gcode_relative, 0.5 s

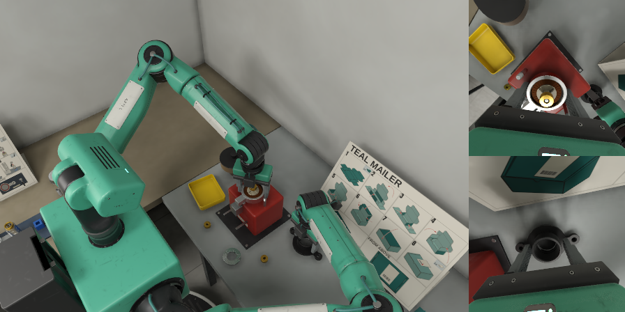R 551 -166 28, 0 0 -100, 0 -100 0, 66. L 488 24 146, 0 0 -100, 58 -81 0, 75. Base. Camera 62 -536 1142, 36 55 -76, 80 -59 -5

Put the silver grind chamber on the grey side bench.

T1 G91 G1 X-0.2 Y-0.3 Z22.1 A0.0 B0.1 C-1.2 S66.2
T2 G91 G1 X7.1 Y4.6 Z54.7 A0.0 B0.0 C0.0 S64.9
